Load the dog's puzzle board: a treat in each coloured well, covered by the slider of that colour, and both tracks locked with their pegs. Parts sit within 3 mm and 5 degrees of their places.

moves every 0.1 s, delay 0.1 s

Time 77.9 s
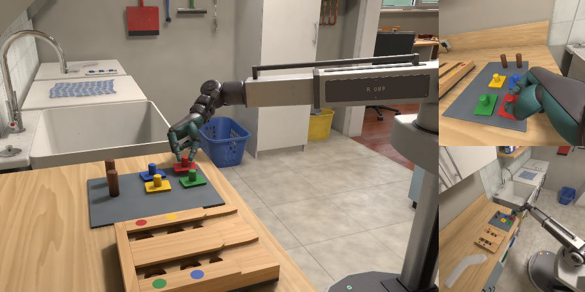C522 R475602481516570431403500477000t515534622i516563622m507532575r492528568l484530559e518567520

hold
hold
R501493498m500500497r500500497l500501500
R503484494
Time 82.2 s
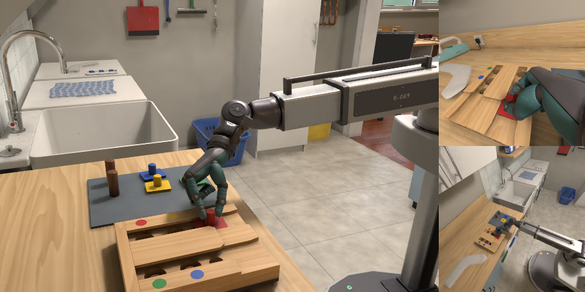C522 R492598406524571434406500465000t517534622i516563622m507532570r492529564l483531556e531563459

R460501486
R459500486
R460500486
R466500488
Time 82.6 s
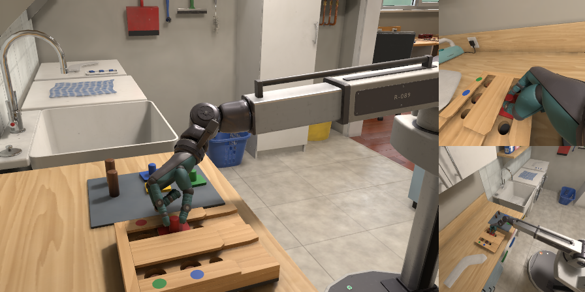C522 R475598400524572434406500465000t516534622i516563622m507532570r492529564l483531556e514564453

R474500491
R481500494
R486500496
hold
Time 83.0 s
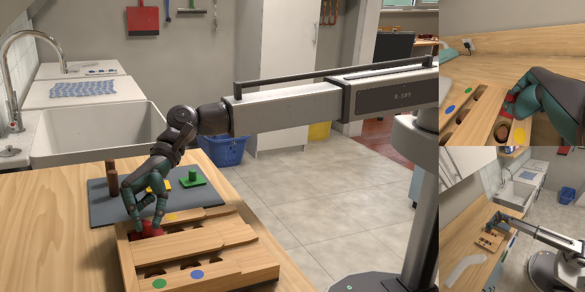C522 R464598396524572434406500466000t516534622i516563622m507532570r492529564l483531556e502564449

R498500500
Rt500516494
hold
Rt498496499i500501500
Rt498492500i500503500
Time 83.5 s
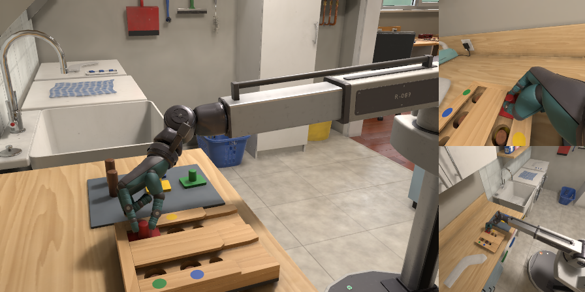C522 R464598396524572434406500466000t516534622i516563622m507532570r492529564l483531556e501564448

Rt498490500
Rt498489500i499503500
Rt498493500i501503500m500501500
Rt499498500i502503500
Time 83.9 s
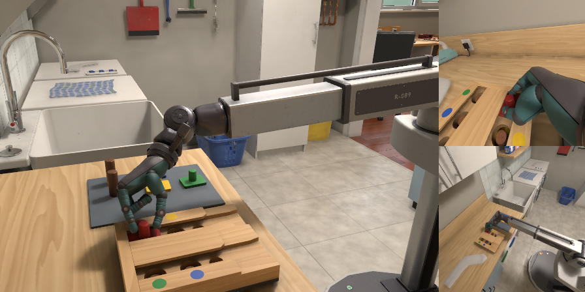C522 R463598396524572434406500466010t514524622i516566622m507532570r492529564l483531556e501564448

Rt499501500i501503500
Ri502504500
Ri502505500
Rt500501500
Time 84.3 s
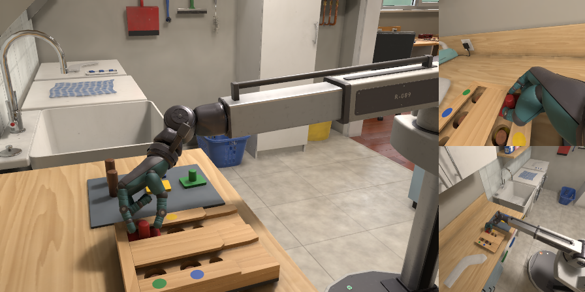C522 R463598396524572434406500466015t512522622i518570622m507533570r492529564l483531556e501564448

Ri502502500
hold
Ri502499500
R499499501t502499501i496502501m499504517r499502514l499501514
R499492502t503501500
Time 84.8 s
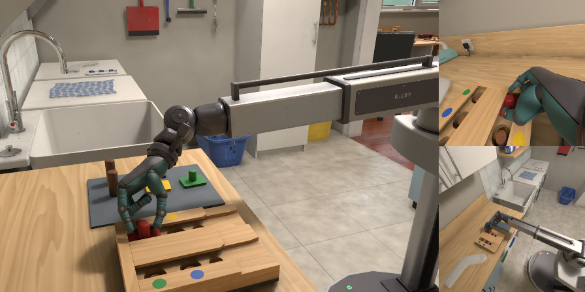C522 R463598396524572434406500466015t513523622i520573622m507533571r492529564l483531557e501564448

R500485507t503506499i496497500m500503511r499502509l500501510
R500486524500499500500t501500500i498500500m500501504r500501503l500501504
R500492541500498500500i499499500
R500497551499498500500
